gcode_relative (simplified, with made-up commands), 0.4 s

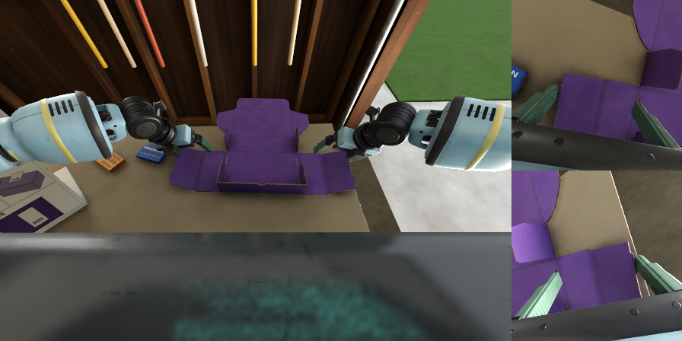R 516 -248 911, 34 24 -91, -6 -96 -27, 110. L 532 206 909, 32 -23 -92, -4 -97 23, 110. Base. Head 0 56. Camera 122 0 1400, 56 0 -83, 0 -100 0

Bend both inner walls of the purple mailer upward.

T1 G91 G1 X2.2 Y11.7 Z14.0 A-2.9 B5.6 C1.1 S110.0
T2 G91 G1 X2.5 Y-11.2 Z13.4 A3.5 B5.4 C-0.5 S109.9
